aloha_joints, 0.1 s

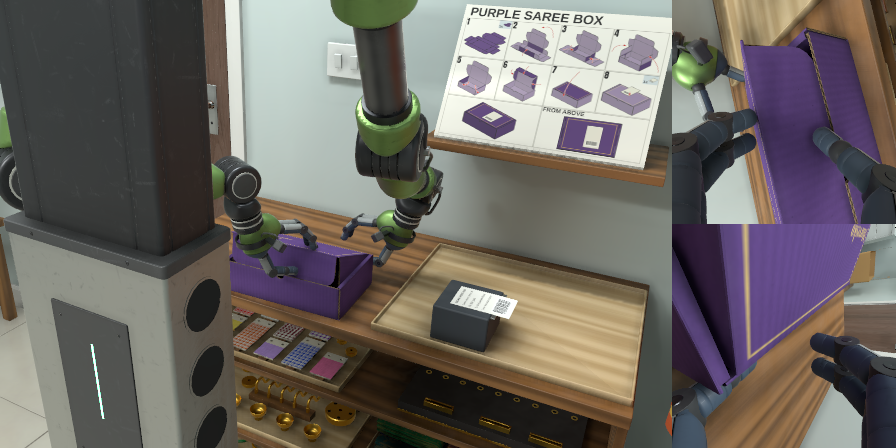R joints -10 26 43 17 -69 -82, 576 6 78, 3 82 -57, 8 57 82, 45, tips 0 -32 145, 12 30 147, -12 30 147. L joints -29 -24 108 0 -71 0, 394 45 123, 70 -39 -60, -52 29 -80, 47, tips 0 33 146, 12 -31 147, -12 -31 147. Torso joints 763. Base. Camera -617 -543 715, 82 41 -41, 46 -89 3
[-0.514, -0.410, 1.881, -0.003, -1.238, 0.002, 0.37, 0.000, 0.033, 0.146, 0.012, -0.031, 0.147, -0.012, -0.031, 0.147, -0.167, 0.451, 0.745, 0.290, -1.197, -1.436, 0.36, 0.000, -0.032, 0.145, 0.012, 0.030, 0.147, -0.012, 0.030, 0.147, 0.763, 0.000, 0.000, 0.000]

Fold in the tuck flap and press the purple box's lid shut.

[-0.518, -0.398, 1.864, -0.008, -1.252, 0.006, 0.37, 0.000, 0.032, 0.146, 0.012, -0.031, 0.147, -0.012, -0.031, 0.147, -0.167, 0.450, 0.747, 0.291, -1.197, -1.434, 0.36, 0.000, -0.032, 0.146, 0.012, 0.030, 0.147, -0.012, 0.031, 0.147, 0.763, 0.000, 0.000, 0.000]
